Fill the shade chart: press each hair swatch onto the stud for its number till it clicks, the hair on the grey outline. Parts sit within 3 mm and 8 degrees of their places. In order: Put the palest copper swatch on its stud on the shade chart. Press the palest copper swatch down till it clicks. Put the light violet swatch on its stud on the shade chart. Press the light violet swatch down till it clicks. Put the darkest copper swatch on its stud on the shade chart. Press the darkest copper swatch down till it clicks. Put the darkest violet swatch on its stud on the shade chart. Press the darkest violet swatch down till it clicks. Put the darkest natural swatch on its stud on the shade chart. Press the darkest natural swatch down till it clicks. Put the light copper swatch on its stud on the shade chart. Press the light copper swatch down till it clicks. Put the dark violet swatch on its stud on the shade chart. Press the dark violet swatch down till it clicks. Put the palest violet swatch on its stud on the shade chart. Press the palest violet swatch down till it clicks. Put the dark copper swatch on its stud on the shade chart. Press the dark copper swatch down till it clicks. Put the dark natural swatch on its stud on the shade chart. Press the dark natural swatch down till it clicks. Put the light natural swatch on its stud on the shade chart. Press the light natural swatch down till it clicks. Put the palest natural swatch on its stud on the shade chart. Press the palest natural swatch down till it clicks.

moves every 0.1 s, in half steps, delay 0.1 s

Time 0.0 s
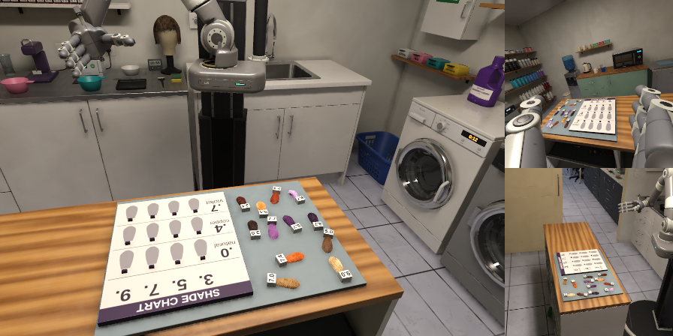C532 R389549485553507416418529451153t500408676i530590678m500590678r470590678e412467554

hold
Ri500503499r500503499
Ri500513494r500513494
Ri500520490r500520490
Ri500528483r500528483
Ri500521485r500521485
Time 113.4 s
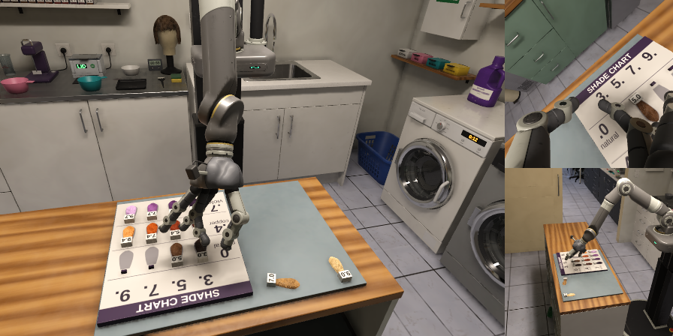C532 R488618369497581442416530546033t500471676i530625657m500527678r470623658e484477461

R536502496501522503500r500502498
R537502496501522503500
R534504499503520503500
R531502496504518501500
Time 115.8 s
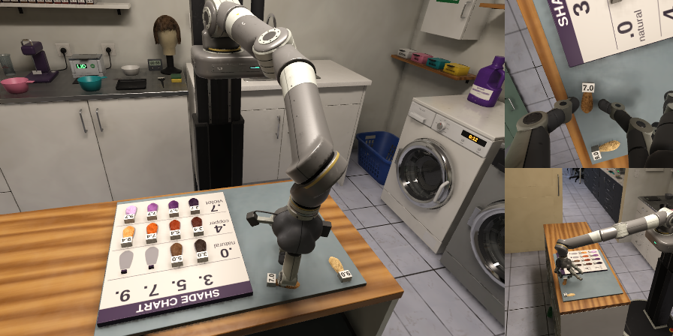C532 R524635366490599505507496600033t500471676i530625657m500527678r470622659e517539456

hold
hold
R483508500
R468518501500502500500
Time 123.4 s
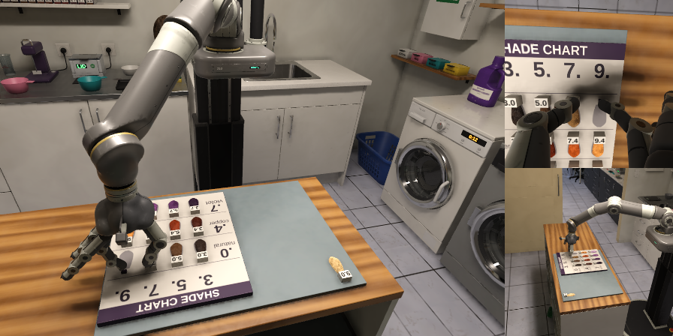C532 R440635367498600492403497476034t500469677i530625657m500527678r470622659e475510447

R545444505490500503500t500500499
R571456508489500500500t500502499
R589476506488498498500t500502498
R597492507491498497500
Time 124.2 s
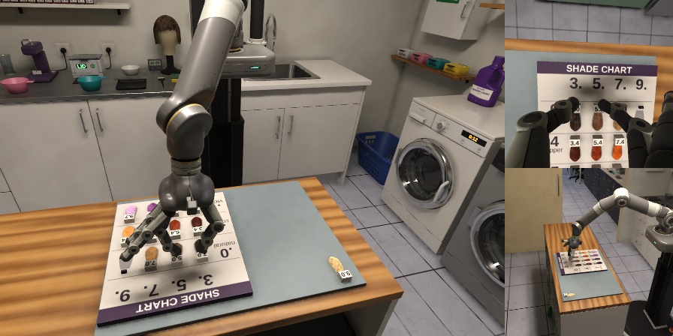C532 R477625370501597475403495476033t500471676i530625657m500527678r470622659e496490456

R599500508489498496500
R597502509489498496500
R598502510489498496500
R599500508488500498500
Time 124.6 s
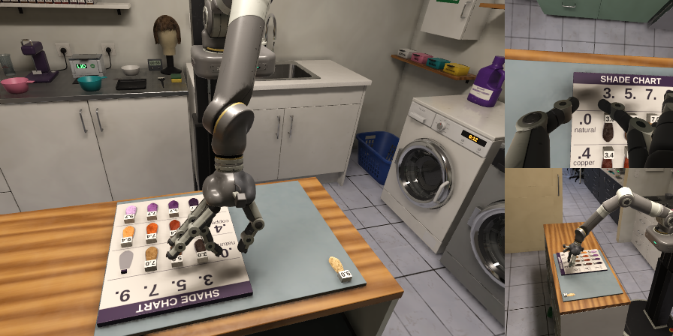C532 R499625372504594467403495475033t500471676i530625657m500527678r470622659e504486460

R601500508488500498500
R600500510489498496500
R598502510489498496500
R597502507489498496500
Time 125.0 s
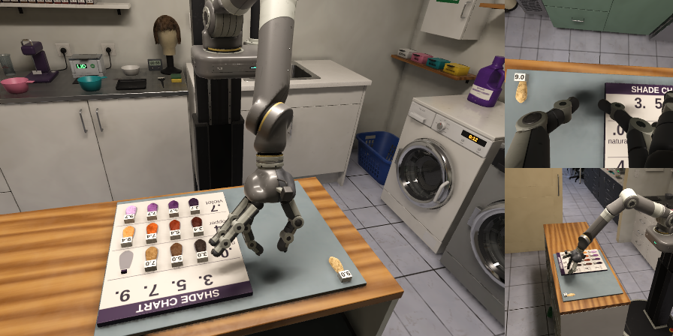C532 R521625374506591459403495475033t500471676i530625657m500527678r470622659e515486465

R599502508489498496500
R599502508487498495500
R598504510487500495500
R595516508488500498500
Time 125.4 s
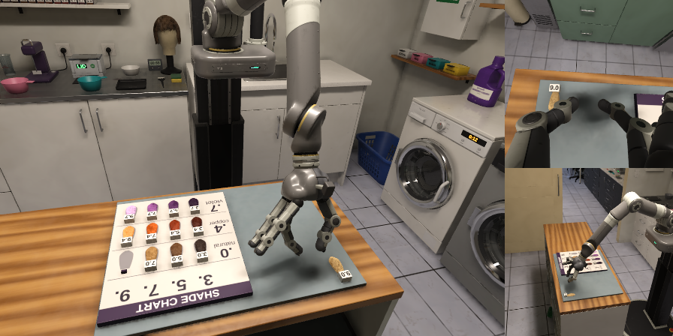C532 R544626375509586450403496475033t500471676i530625657m500527678r470622659e525489470

R588532508488498498500
R570540506491498497500
R542536502492500497500
R518526502494500498500
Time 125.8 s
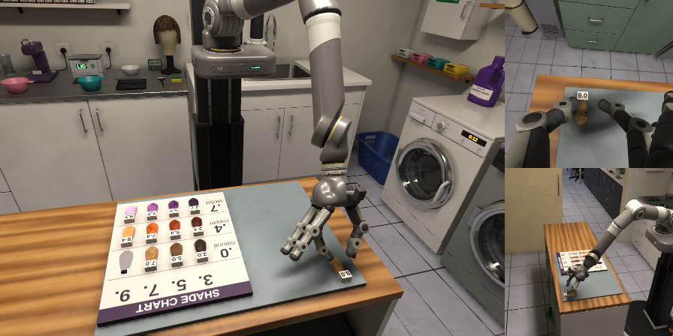C532 R558632376511583445404495474033t500471676i530625657m500527678r470622659e533495472

R506514502
R500506500
hold
hold
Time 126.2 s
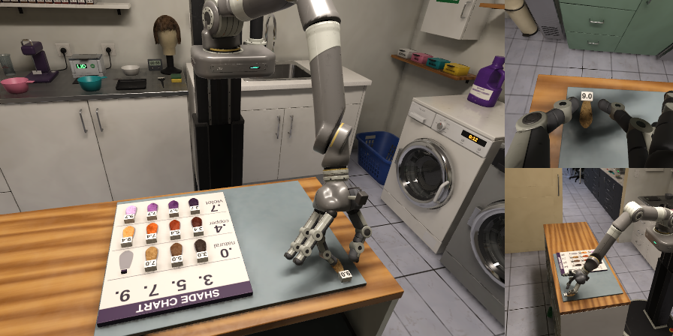C532 R560635377511582444403496474033t500471676i530625657m500527678r470622659e532499470

hold
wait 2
R498500499
hold
R498498499
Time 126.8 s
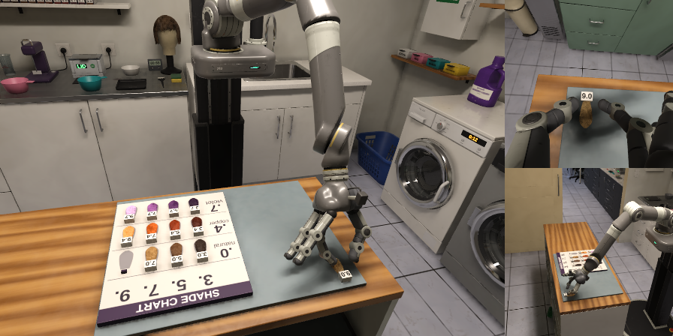C532 R560635376511582444403496474033t500471676i530625657m500527678r470622659e532499470

hold
hold
R505510485
R512520472
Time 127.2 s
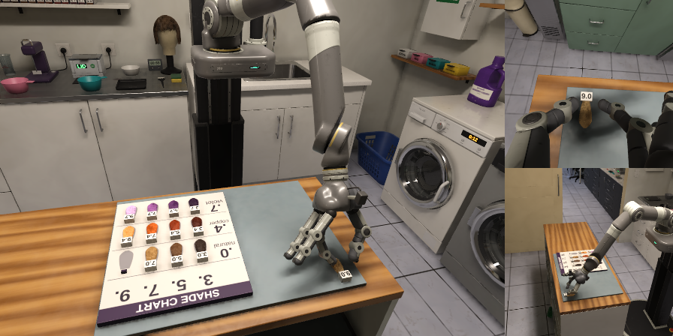C532 R560636375511582444403496474033t500471676i530625657m500527678r470622659e533500470

R512530479500498500500
R507532487
R498526493
R499516497
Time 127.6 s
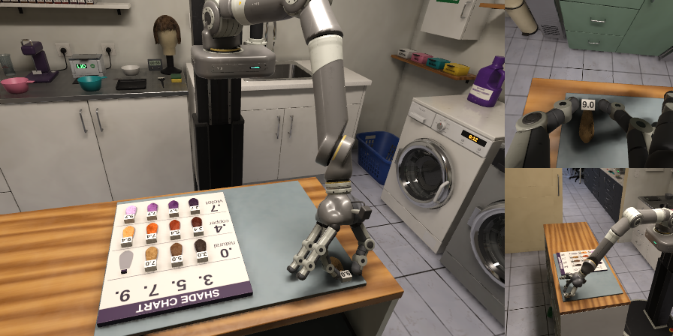C532 R561642372512582444404496473033t500471676i530625657m500527678r470622659e535508469

R502506501
hold
hold
Rt500503501m500496500r500502498
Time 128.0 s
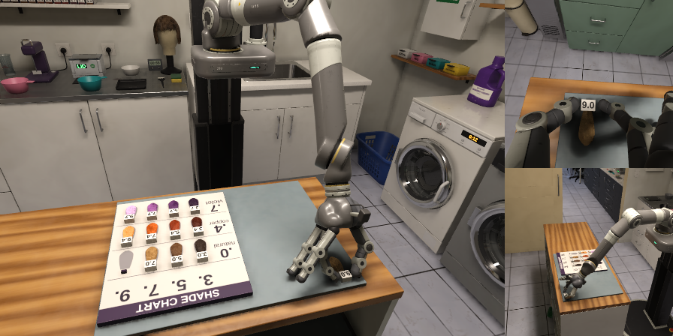C532 R562643371512582444404496473033t500471675i530625657m500527678r470622659e534509468

R500498500t500504501m500495500
Rm500495500
R498496499t500505500m500495500r500503497
R500482500t500506500m500495500
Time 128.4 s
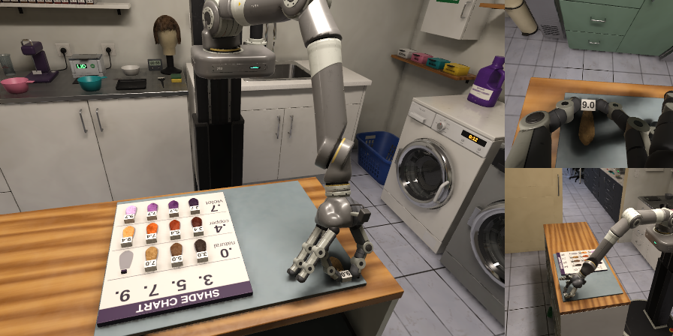C532 R561643372512582444404496473024t500475676i530625657m500522678r470621660e534508468

R496464501t500502499m500498499
R473444499t500505498i500497502m500492497r500502498
R444438497t500508496i500493506m500486494r500498502
R417458496502500501500t500509496i500493506m500485494r500494505
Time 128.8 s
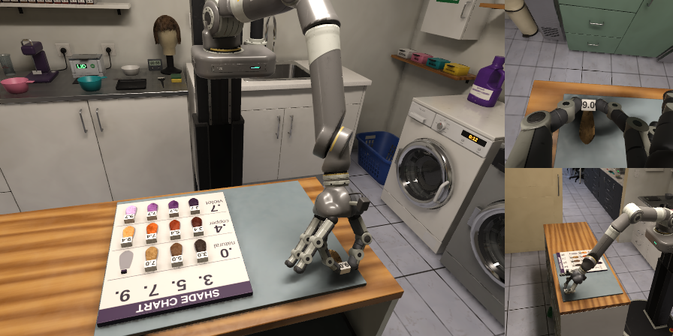C532 R556632371512582443404495474022t500476676i530621660m500521678r470619662e528497468

R401484497501500503500t500509497i500492506m500485495r500492506
R398496495i500492506m500485495r500492506
R398498495i500492506r500494504
R395500497502500501500i500492505r500495503
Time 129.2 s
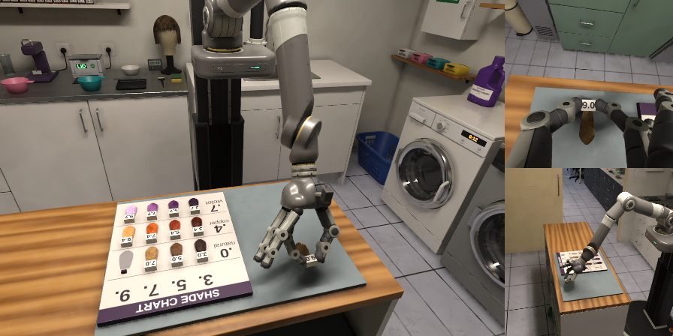C532 R536630371510582444404494474021t500477675i530613666m500520678r470612668e512491461

R395500497i500492505r500496503
R399502498i500492505r500495503
R397500497i500492504
R395500497499500502500r500499500
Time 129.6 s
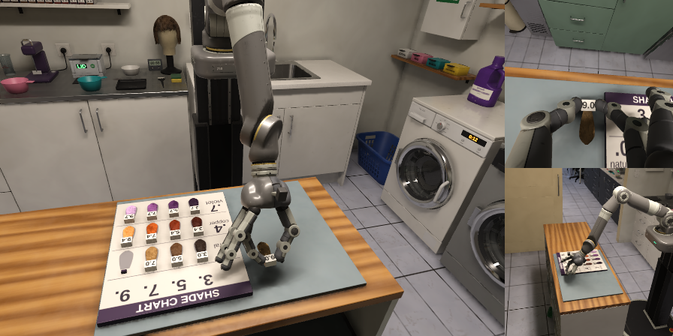C532 R510630370510582444404494474021t500477675i530602673m500520678r470604672e483488455

R395500497i500496502r500498501
R397500497502500501500i500495502r500497502
R397500497
R395500497
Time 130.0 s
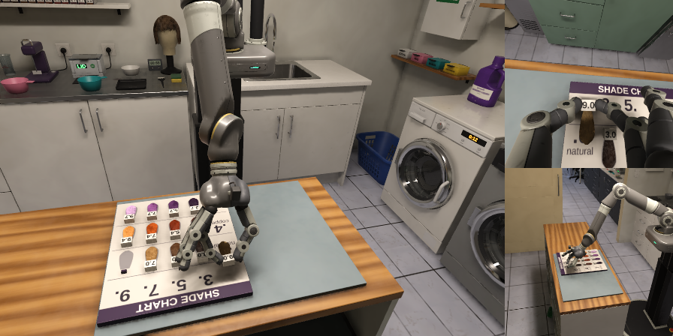C532 R487630369509583444404493474021t500477675i530596676m500520678r470602674e463488455

R395500497499502502500
R397498497r500501499
R399500498
R397500497502500501500
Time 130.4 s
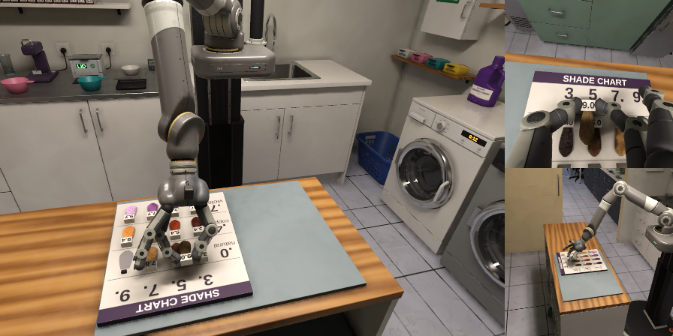C532 R463629368508583444404492474021t500477675i530595676m500520678r470602674e445489459

R395502497r500498501
R398502495499500502500
R401506499
R420514499
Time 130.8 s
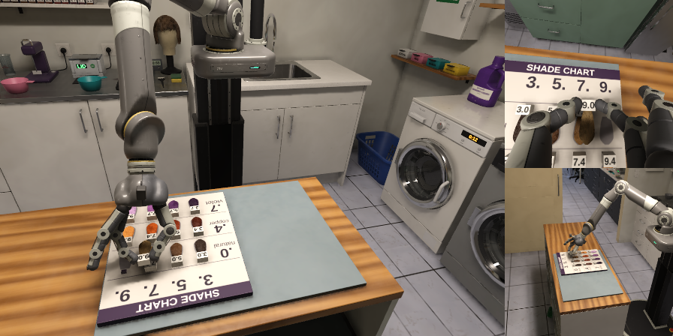C532 R440630368507583445404491474021t500477675i530595676m500520678r470600674e430493464

R441520498
R470518500
R494510500
R502504501
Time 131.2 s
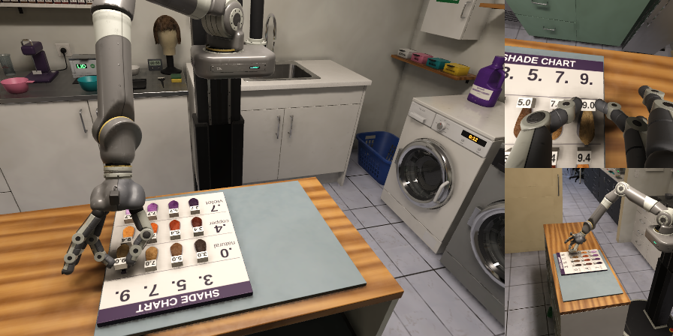C532 R432634368507583445404491474021t500477675i530595676m500520678r470600674e424498466

hold
hold
R500508500501502503500
R502516501
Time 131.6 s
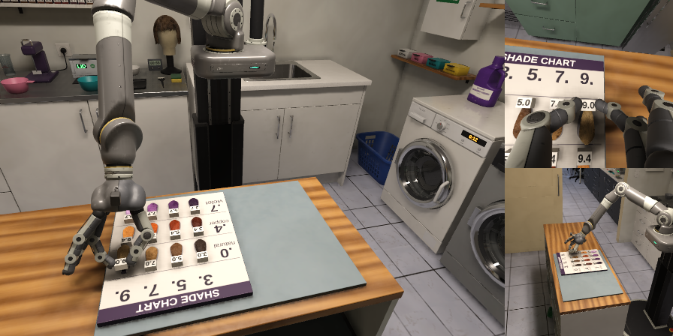C532 R432635368506583445404490475021t500477675i530595676m500520678r470600674e425498465

R504518499500502500500
R500514500
R499510502
R500508500
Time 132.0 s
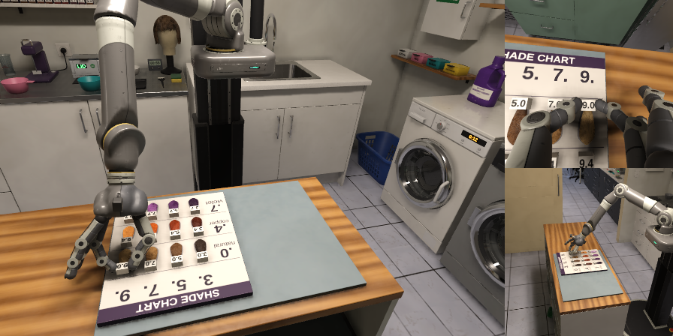C532 R432638368506583445403490476021t500477675i530595676m500520678r470600674e425500464

R500504500
hold
hold
hold
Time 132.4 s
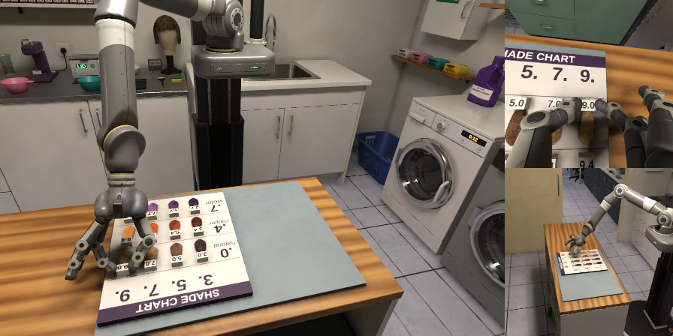C532 R432639368506583445403490476021t500476675i530595676m500520678r470600674e425501464

Rt500507498m500489496r500499500
R500502500t500502500m500496499
Rt500499500m500501500r500501500
Rt500498500m500502500r500501500
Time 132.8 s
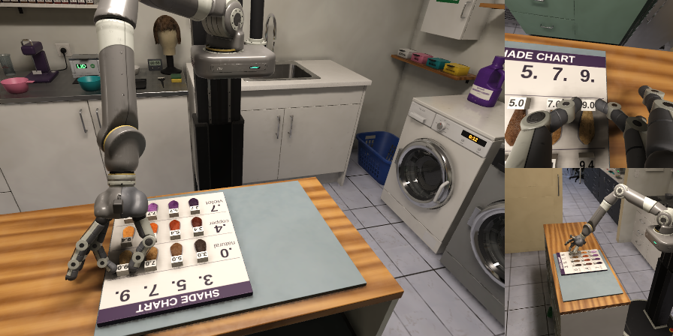C532 R432639368506583445403490476023t500476676i530595676m500521678r470600674e425501464

Rt500497500m500503500
R500498500t500496500m500503500
R500494500
R502488501i500514493m500503500r500512493
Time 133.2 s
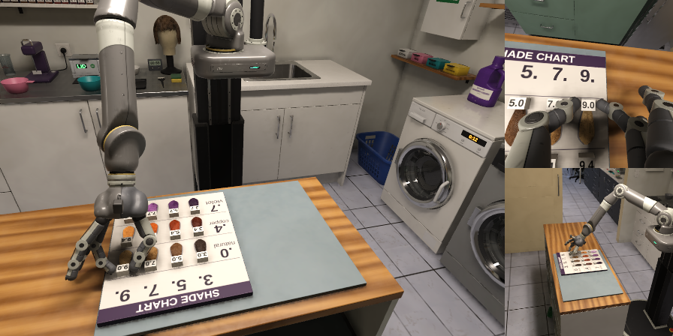C532 R432638368505583445403490476030t500472676i530595676m500525678r470600675e425501464

R502478501i500520489r500518488
R497472501i500522486r500516489
R482478498i500516489r500510492
R466488494i500511492r500509493
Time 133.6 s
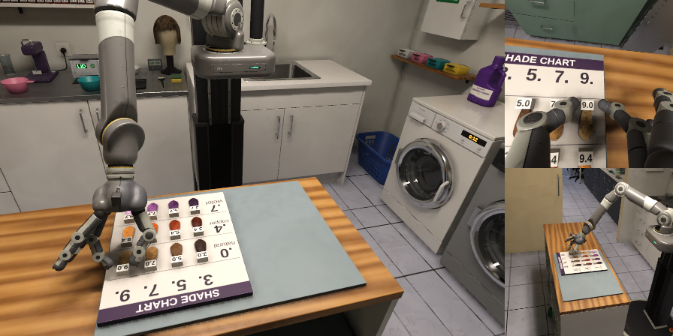C532 R432634368505583445403490476033t500471676i530615664m500527678r470616665e426498465

R464498494i500506495r500508493
R472506494r500505496
R486516497i500503497r500503497
R498524499
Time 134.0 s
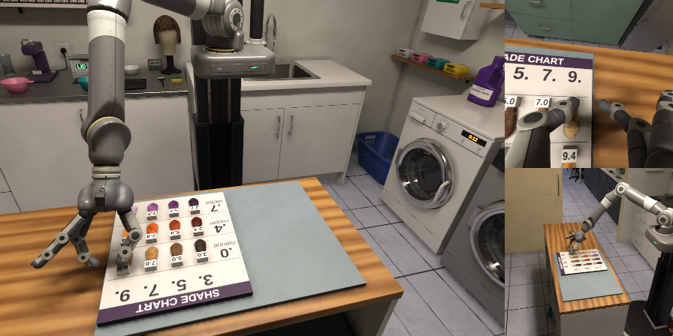C532 R425635366506583445403490476033t500471676i530621660m500527678r470623658e422500466

R500526500r500502498
R497534501r500504496
R497534501t500497502
Rt500496502
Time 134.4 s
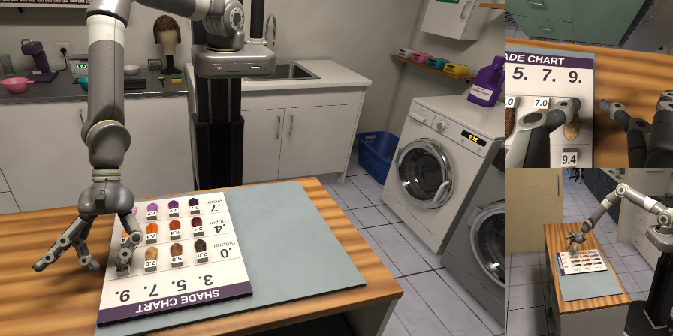C532 R426636366507583444403492475030t500474674i530622659m500527678r470622659e420502467

Rt500495503
hold
R497526501t500489503m500505500
R497506501t500479503m500513500
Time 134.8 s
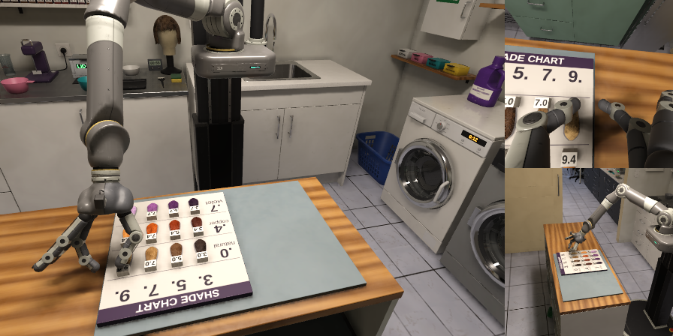C532 R425635366507583444403492475032t500472675i530622659m500528678r470622659e420502467

R499480502t500467502m500521500
R505448504503500503500t500457499m500525500
R504420508506500502500t500466498m500527500
R503416529508500501500t500480498m500524499
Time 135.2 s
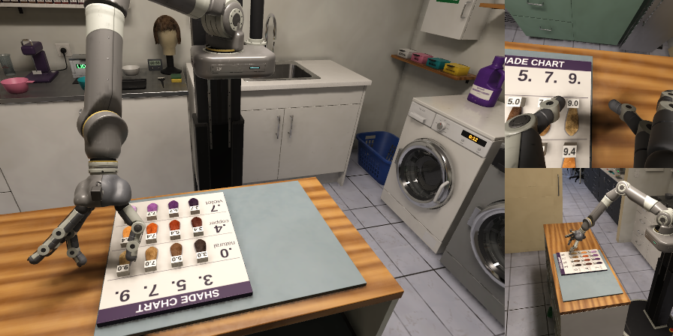C532 R425628367506584446403492476089t500439677i530622659m500551679r470622659e422496468

R504422548509498499500t500493499m500516499
R504438572510498497500t500499500
R507456587510500497500
R507468594510500497500m500501500
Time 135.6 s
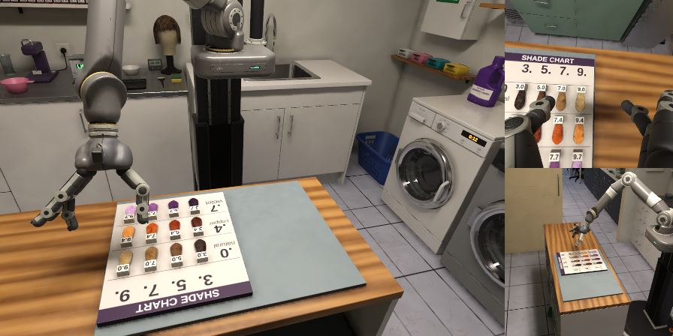C532 R426611382507587452403494475120t500428675i530622659m500570678r470622659e426475478

R508472596510500497500
R507474598510500495500
R508474596510498495500
R507480581510498497500
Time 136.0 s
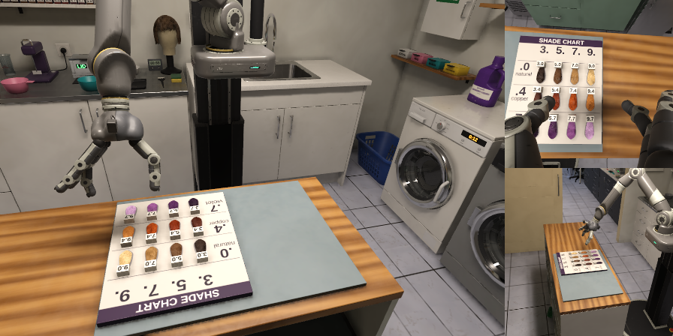C532 R428605404509590457403498475120t500427675i530622659m500571678r470622659e426463491

R505486563507500498500
R504492536505500498500
hold
hold
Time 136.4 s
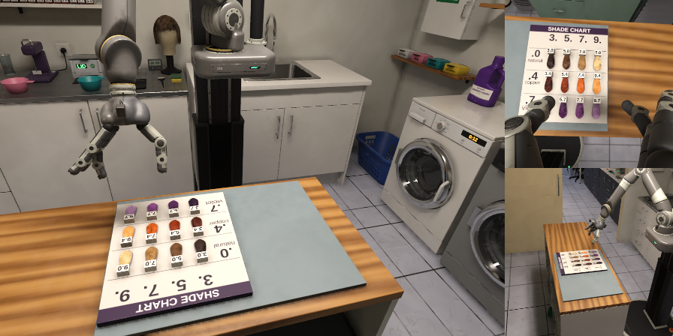C532 R429603413510591460403500475121t500427675i530622659m500571678r470622659e426459496

hold
hold
hold
hold
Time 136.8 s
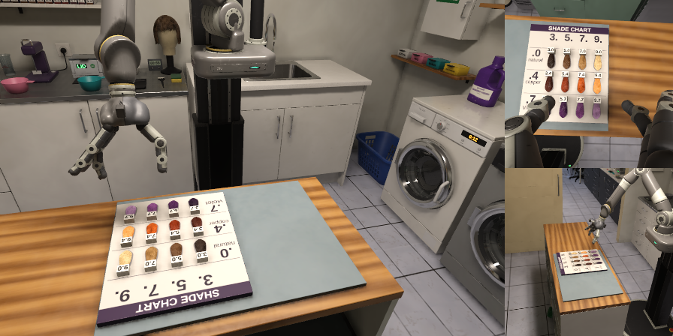C532 R429603413510591461403500475121t500427675i530622659m500571678r470622659e426459496

hold
hold
hold
hold
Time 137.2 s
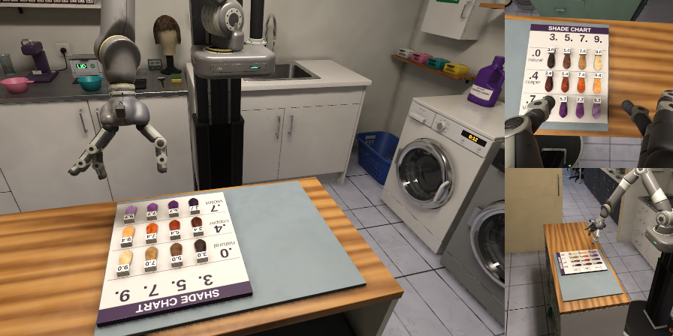C532 R429603412510591461403500475121t500427675i530622659m500571678r470622659e426459496

hold
hold
hold
hold
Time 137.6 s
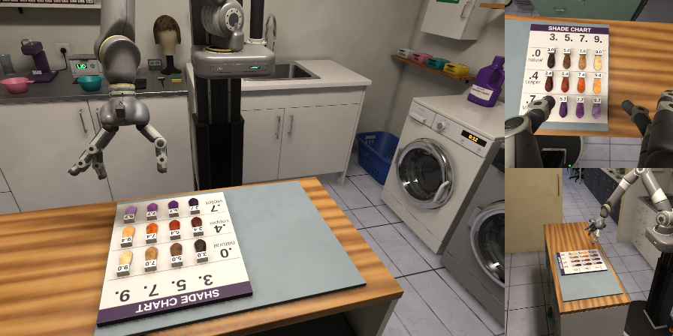C532 R429603412510591461403500475121t500427675i530622659m500571678r470622659e426459496

done
